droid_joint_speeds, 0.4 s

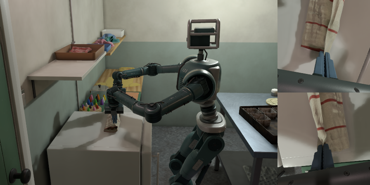R joints 80 20 -82 65 -89 83 125, 564 -70 82, -3 23 -97, 99 17 0, 2. L joints 67 39 -64 84 81 -88 -41, 535 180 78, 3 -25 -97, -99 -15 0, 2. Torso joints 406. Base. Camera 203 1672 773, 12 -94 -32, -99 -12 0

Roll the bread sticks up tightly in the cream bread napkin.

[0.00, -0.09, 0.03, -0.24, 0.04, -0.01, -0.16, 0.97, 0.01, -0.06, 0.02, -0.15, 0.01, 0.03, -0.11, 0.97, 0.000, 0.000, 0.000, 0.000]
